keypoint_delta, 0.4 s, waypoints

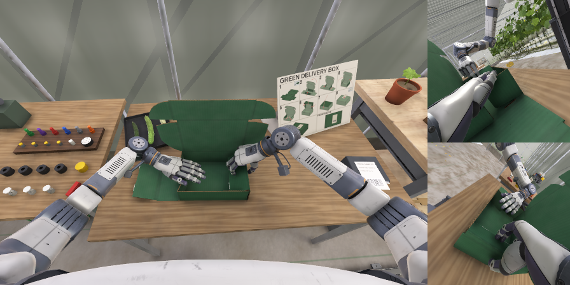R 108 620 339, -3 100 1, -100 -3 2, 46, tips 15 18 125, 24 77 125, 6 80 126, -10 40 66, -21 39 60. L -122 678 316, 43 86 -26, -85 49 22, 28, tips 49 -106 74, 27 -144 97, 4 -154 102, -17 -145 97, -40 -123 85. Base. Head 0 53. Camera 1491, 0 79 61, 100 0 0

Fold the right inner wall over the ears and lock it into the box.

R495506500509496499521504498t500507500i500501500m500499499r500500500l501499500 L500514500494500492502496492t501502503i500500500m500500500r500500500 B500500500
